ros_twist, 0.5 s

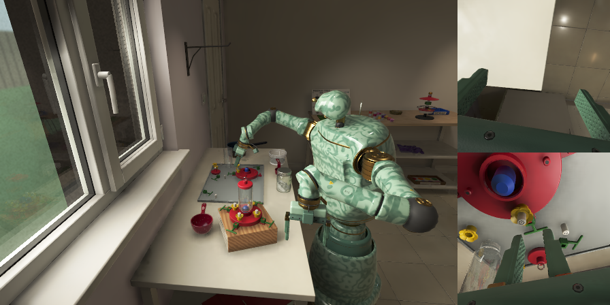R 523 -369 894, 28 -18 -94, 45 89 -3, 24. L 460 381 935, 6 11 -99, -90 44 0, 110. Base. Camera 826 1015 1525, -17 -91 -37, -98 20 -4

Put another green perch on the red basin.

right_twist: {linear: {x: 0.140, y: -0.005, z: -0.010}, angular: {x: 0.00, y: 0.41, z: 1.32}}
right_gripper: {position: 0.033}
left_twist: {linear: {x: 0.000, y: 0.000, z: 0.000}, angular: {x: 0.00, y: 0.00, z: 0.00}}
left_gripper: {position: 0.110}
cmd_vel: {linear: {x: 0.000, y: 0.000}, angular: {z: 0.000}}
